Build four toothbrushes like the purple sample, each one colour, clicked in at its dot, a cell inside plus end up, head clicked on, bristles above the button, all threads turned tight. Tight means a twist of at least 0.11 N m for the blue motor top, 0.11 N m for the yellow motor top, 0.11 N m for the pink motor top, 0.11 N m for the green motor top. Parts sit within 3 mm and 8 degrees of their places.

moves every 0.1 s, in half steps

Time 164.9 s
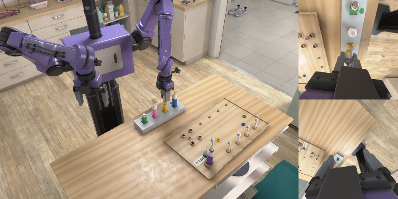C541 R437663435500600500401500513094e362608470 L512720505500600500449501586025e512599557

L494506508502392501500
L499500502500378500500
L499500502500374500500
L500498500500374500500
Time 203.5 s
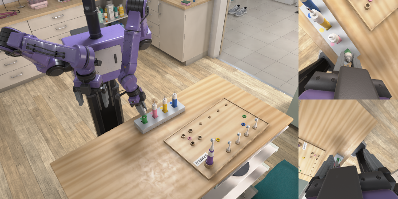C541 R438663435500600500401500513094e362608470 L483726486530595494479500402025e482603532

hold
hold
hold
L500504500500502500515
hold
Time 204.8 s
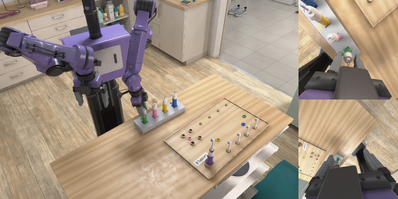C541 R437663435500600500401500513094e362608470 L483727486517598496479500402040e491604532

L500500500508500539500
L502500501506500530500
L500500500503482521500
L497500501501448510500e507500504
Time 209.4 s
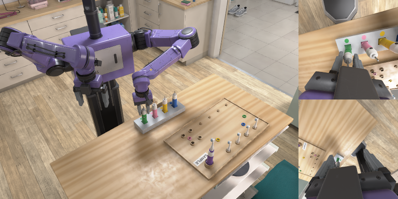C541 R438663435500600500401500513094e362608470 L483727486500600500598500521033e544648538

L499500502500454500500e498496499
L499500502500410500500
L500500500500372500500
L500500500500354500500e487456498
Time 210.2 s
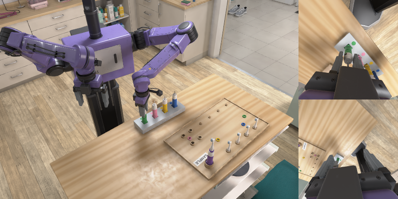C541 R438663435500600500401500513094e362608470 L483727486500600500521500598033e541640537

L500498500500344500500e474452495
L500500500500344500500
L500498500500344500500e468450493
L500500500500344500500
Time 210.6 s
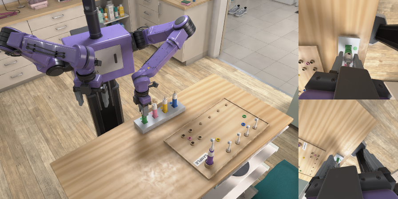C541 R438663435500600500401500513094e362608470 L483727486500600500443500582033e537632536

L500500500500344500500e461448494
L500500500500344500500
L500498500500344500500e453446495
L500498500500344500500
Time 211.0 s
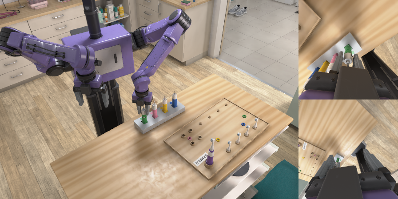C541 R438663435500600500401500513094e362608470 L483727486500600500401500514033e530623535

L502498501500344500500e441444495
L502500501500342500500
L500500500500342500500e431446495
L500500500500344500500
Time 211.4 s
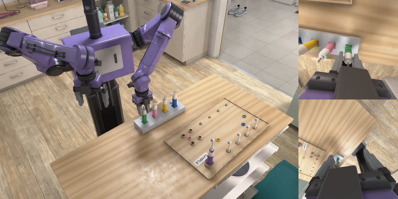C541 R438663435500600500401500513094e362608470 L483727486500600500422500437033e521615534

L500498500499344502500
L500498500500344500500e418454496
L500498500498344499500
L501500498500352500500e422468494
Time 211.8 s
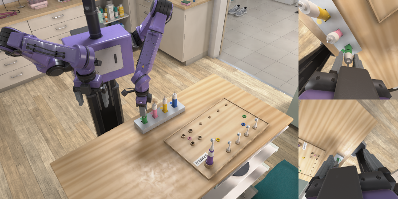C541 R438663435500600500401500513094e362608470 L483727486500600501493501400033e508608534

L501500498498390499500
hold
L502500501500472500500
L502500501500492500467
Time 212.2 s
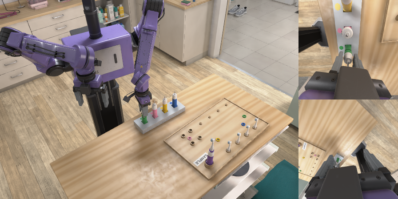C541 R437663435500600500401500513094e362608470 L483727486500600500540500408033e500605533

hold
L500500500
L500500500500500500500
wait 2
L500500500500544500500
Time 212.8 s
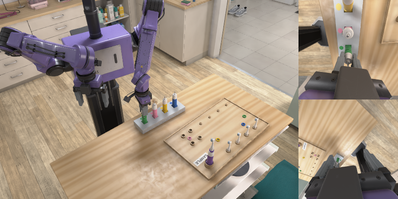C541 R438663435500600500401500513094e362608470 L483727486500600500541500409025e500605533

L500500500500590500500e554518502
L500500500500630500500
L500500500500646500500e589538506
L500500500502650501500
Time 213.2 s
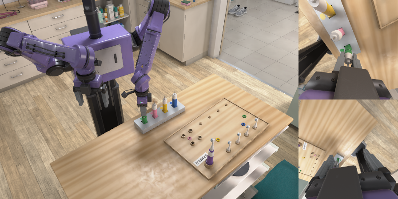C541 R438663435500600500401500513094e362608470 L483727486500600500489500401025e509608534

L500500500502652501500e589552506
L500500500502652501500
L500500500500652500500e579558507
L500500500500652500500
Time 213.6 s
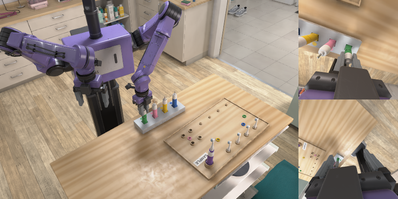C541 R438663435500600500401500513094e362608470 L483727486500600500421500438025e521615534

L500500500500652500500e568560506
L500500500500652500500
L500500500501652498500e556560506
L500500500501654498500
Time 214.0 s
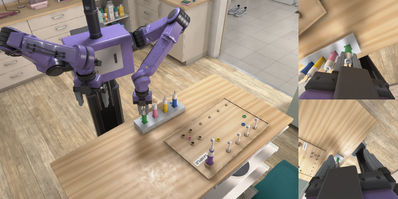C541 R438663435500600500401500513094e362608470 L483727486500600500401500514025e531624535

L500500500501654498500
L500500500500654500500e539556506
L500500500500652500500
L502500501500652500500e533554508
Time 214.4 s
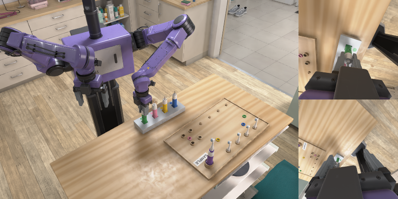C541 R438663435500600500401500513094e362608470 L483727486500600500441500581025e537632536

L502500501500652500500
L500500500498654499500e527550506
L500500500498654499500
L500500500498654499500e521548504
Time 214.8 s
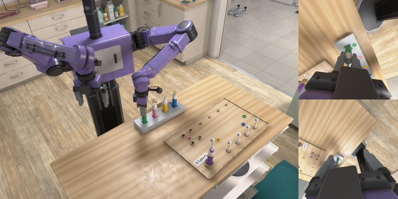C541 R438663435500600500401500513094e362608470 L483727486500600500517500598025e541640537

L500500500500652500500
L500500500500652500500e517548504
L500500500500648500500
L500500500500620500500
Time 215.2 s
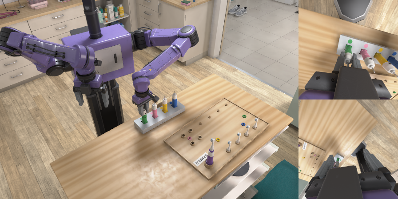C541 R438663435500600500401500513094e362608470 L483727486500600500583500557025e544647537

L500500500500586500510
L500500500500548500508
hold
L500500500
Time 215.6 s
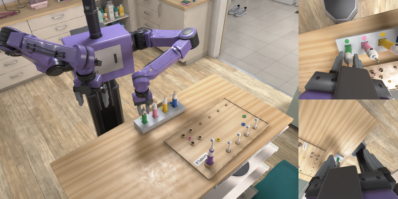C541 R438663435500600500401500513094e362608470 L483727486500600500597500522033e545649537

L500500500500494500500
L500500500500454500500e501492503
L500500500500410500500
L500498500500372500500e491470499
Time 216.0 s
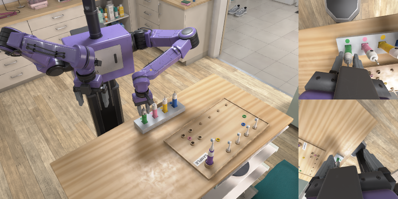C541 R438663435500600500401500513094e362608470 L483727486500600500593500537033e544648537

L500498500500354500500
L500498500500346500500e487458498
L499500502500344500500
L500500500500344500500e482456495
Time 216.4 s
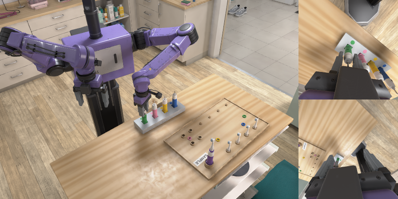C541 R438663435500600500401500513094e362608470 L483727486500600500540500592033e542642537

L500500500500344500500
L500500500500344500500e478452497
L500500500500344500500
L500498500500344500500e469448496
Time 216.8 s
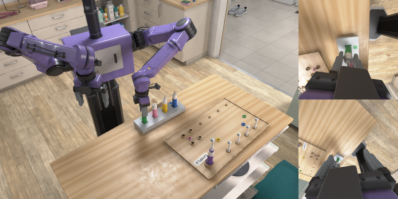C541 R438663435500600500401500513094e362608470 L483727486500600500460500592033e539635536

L500498500500344500500e466448494
L500498500500344500500
L500500500500344500500e458446494
L500500500500344500500
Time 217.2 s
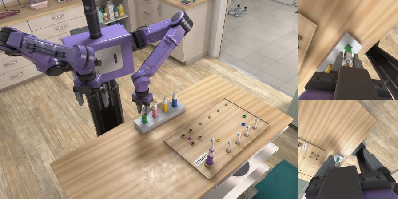C541 R438663435500600500401500513094e362608470 L483727486500600500406500534033e533626535

L500500500500344500500e448446495
L500498500500344500500
L500498500500344500500e440446494
L500498500500342500500
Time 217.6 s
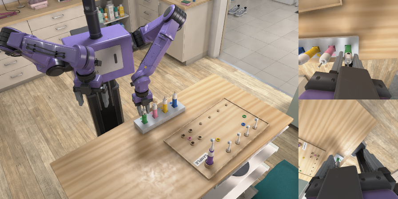C541 R438663435500600500401500513094e362608470 L483727486500600500411500454033e524618534

L502500501500342500500e430448494
L502500501500344500500
L500500500500344500500e420456495
L500500500500344500500
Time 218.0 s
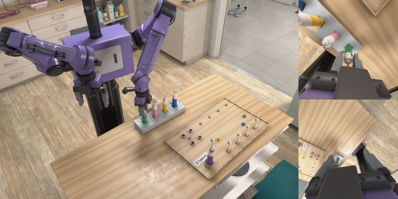C541 R438663435500600500401500513094e362608470 L483727486500600501473501404033e513610534

L501500498498352499500e421466496
L501498498498390499500
L501498498498434499500
hold
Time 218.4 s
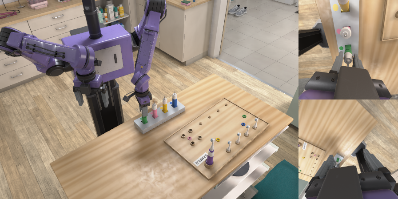C541 R437663435500600500401500513094e362608470 L483727486500600500537500407033e502606533

L502500501500492500467
hold
hold
hold
hold
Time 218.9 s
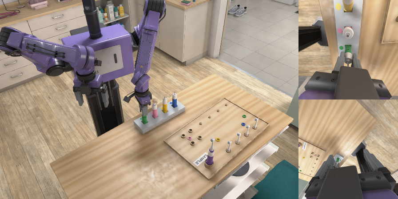C541 R438663435500600500401500513094e362608470 L483727486500600500541500409025e502605533

hold
L500500500500544500500
L500500500500588500500
L500500500500628500500e573530505
L500500500502646501500
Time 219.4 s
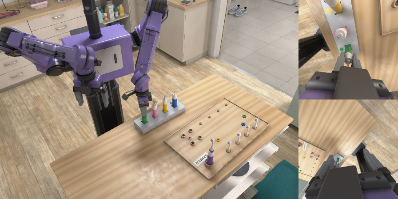C541 R437663435500600500401500513094e362608470 L483727486501600500509500400025e506607533

L500500500502652501500
L500500500502652501500e588552505
L500500500500652500500
L500500500500652500500e579558507
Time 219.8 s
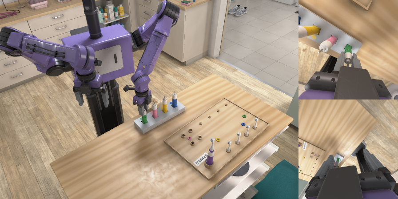C541 R438663435500600500401500513094e362608470 L483727486500600500435500424025e519614534

L500500500502652501500
L500500500502652501500e565562507
L500500500500652500500
L500500500500652500500e553560506
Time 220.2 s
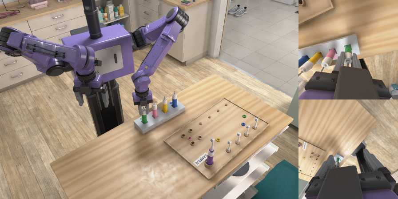C541 R438663435500600500401500513094e362608470 L483727486500600500400500494025e530623535

L500500500500652500500
L500500500500652500500e543558504
L500500500500654500500
L500500500500654500500e534556506
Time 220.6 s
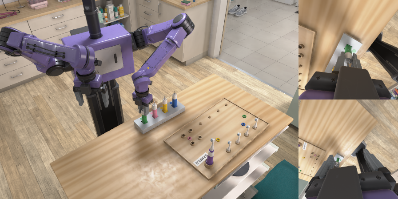C541 R438663435500600500401500513094e362608470 L483727486500600500426500567025e536631536

L500500500498654499500
L500500500498652499500e527552506
L500500500498652499500
L500500500500652500500e521552502
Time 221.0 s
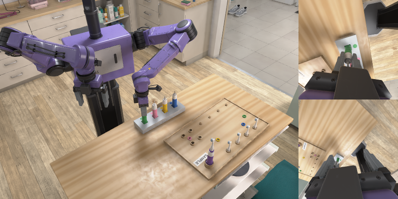C541 R438663435500600500401500513094e362608470 L483727486500600500497500600025e541639537

L500500500500654500500
L500500500500654500500
L500500500498654499500e517542507
L500500500498648499500
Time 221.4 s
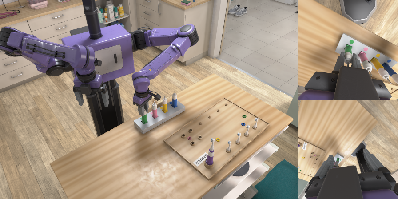C541 R438663435500600500401500513094e362608470 L483727486500600500570500572025e543645537

L500500500500620500500
L500500500500586500510
L500500500500548500508e504518501
hold
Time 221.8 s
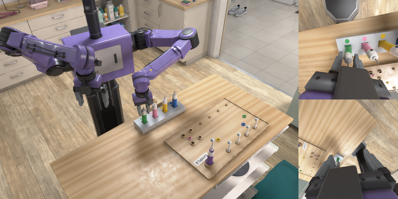C541 R438663435500600500401500513094e362608470 L483727486500600500597500525034e545649537

hold
L500500500500494500500
L500500500500454500500
L500500500500410500500
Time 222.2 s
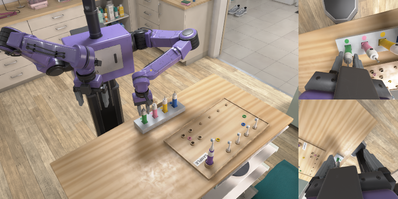C541 R438663435500600500401500513094e362608470 L483728486500600500597500526033e545650538

L500500500500372500500e489466498
L500500500500354500500
L500500500500346500500e488460499
L500498500500344500500
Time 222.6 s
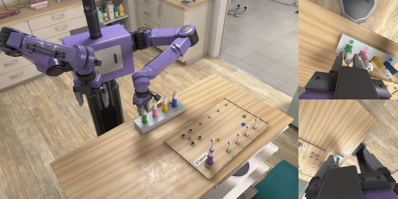C541 R438663435500600500401500513094e362608470 L483728486500600500558500582033e543644537

L500498500500344500500e482456495
L500498500500344500500
L500500500500344500500e477454495
L500500500500344500500
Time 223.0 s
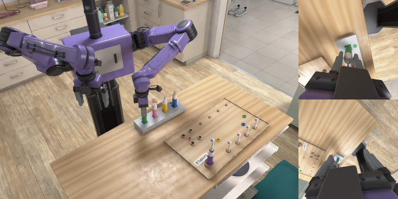C541 R438663435500600500401500513094e362608470 L483727486500600500480500598033e540637536

L499500502500344500500e470452495
L500500500500344500500
L500500500500344500500e464450496
L500498500500344500500
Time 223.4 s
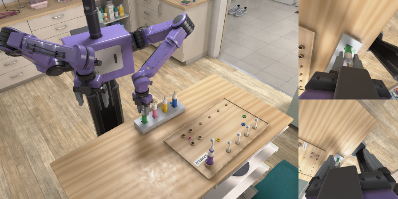C541 R438663435500600500401500513094e362608470 L483728486500600500415500552033e535629536

L500498500500344500500e456446495
L500498500500344500500
L500500500500342500500e447446494
L500500500500342500500
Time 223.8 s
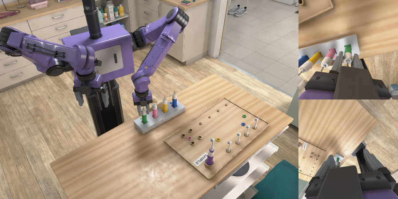C541 R438663435500600500401500513094e362608470 L483728486500600500404500473033e527621535

L502500501500344500500e435446493
L500498500500344500500
L500498500500344500500e425450494
L500498500500344500500
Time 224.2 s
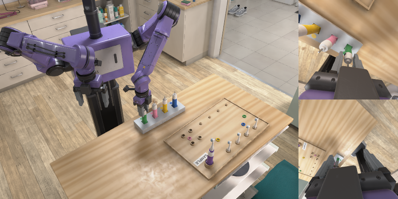C541 R438663435500600500401500513094e362608470 L483728486500600501454500411033e517612534

L500500500500344500500e418458496
L501500498498352499500
L501500498498390499500
L501498498498434499500
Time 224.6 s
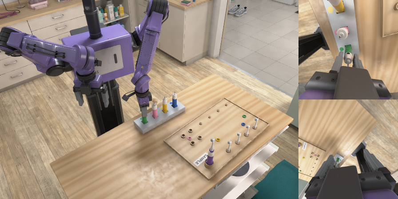C541 R438663435500600500401500513094e362608470 L483728486500600500529500404033e504606533

hold
L502500501500492500467
hold
hold
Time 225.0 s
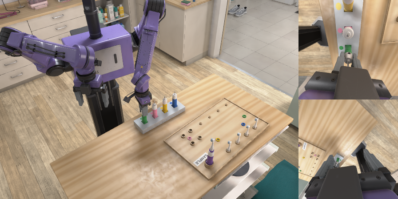C541 R438663435500600500401500513094e362608470 L483727486500600500541500409025e502605533

hold
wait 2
L500500500500544500500e533512500
L500500500500588500500
L500500500500628500500
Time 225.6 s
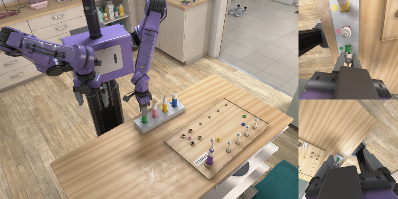C541 R437663435500600500401500513094e362608470 L483727486501600500526500403025e505606533

L502500501502646501500e588542505
L502500501502650501500
L500500500500652500500e589554506
L500500500500652500500
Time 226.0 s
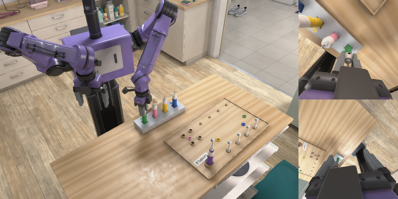C541 R438663435500600500401500513094e362608470 L483728486500600500452500413025e517612534

L500500500500652500500e575560506
L500500500502652501500
L500500500500652500500e562562507
L500500500501652498500
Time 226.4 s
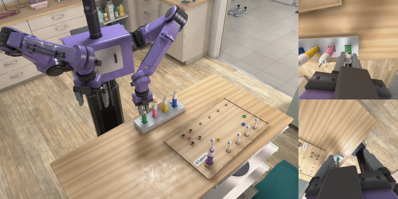C541 R438663435500600500401500513094e362608470 L483728486500600500403500474025e528621535

L500500500501652498500e552560505
L500500500501654498500
L500500500500654500500
L500500500500654500500e534552506
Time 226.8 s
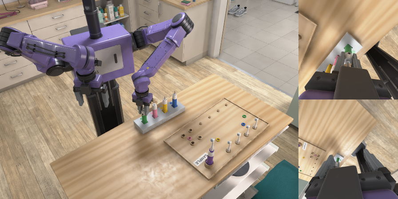C541 R438663435500600500401500513094e362608470 L483728486500600500414500551025e535630536

L500500500500652500500
L500500500500652500500e530554505
L500500500500652500500
L500500500500654500500e526552505
